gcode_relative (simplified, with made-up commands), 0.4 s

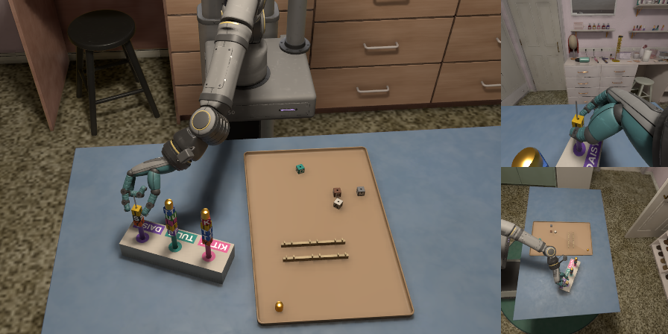R 602 -245 969, 66 -26 -71, -37 -93 0, 14, tips 13 21 105, 13 58 106, 6 37 60. Base. Camera 1371 -81 1852, -70 5 -71, 8 100 0

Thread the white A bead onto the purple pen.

G91 G1 X-27.4 Y35.7 Z8.3 A0.1 B0.4 C-0.5 S14.3
M100 (middle) 0.0 -0.1 1.9
